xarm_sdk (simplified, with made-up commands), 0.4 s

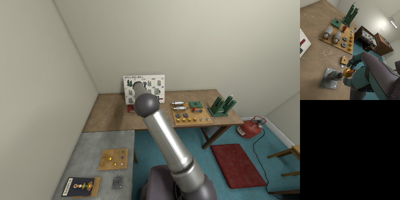R 585 210 960, 0 1 -100, -7 -100 -1, 34, tips 15 22 125, 24 71 125, 6 71 125, -10 41 59, -22 41 53. Base. Camera 24 166 1611, 70 9 -71, 13 -99 0
arm.set_servo_cartesian([585.4, 209.5, 959.6, -179.7, 0.2, -3.9])
arm.set_gripper_position(304)
arm.move_thumb(15.5, 21.7, 124.9)
arm.move_index(24.1, 71.2, 125.2)
arm.move_middle(6.3, 70.8, 125.5)
arm.move_ring(-9.9, 41.5, 58.6)
arm.move_little(-22.2, 40.6, 52.9)
base.move(0.0, 0.0, 0.0)

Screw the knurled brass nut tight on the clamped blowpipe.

arm.set_servo_cartesian([584.4, 209.5, 959.7, -179.8, -0.1, 52.5])
arm.set_gripper_position(302)
arm.move_thumb(15.5, 22.6, 124.8)
arm.move_index(24.1, 71.0, 125.1)
arm.move_middle(6.3, 71.8, 125.5)
arm.move_ring(-9.9, 40.7, 64.4)
arm.move_little(-21.6, 39.9, 58.2)
base.move(-0.1, 0.0, 0.0)
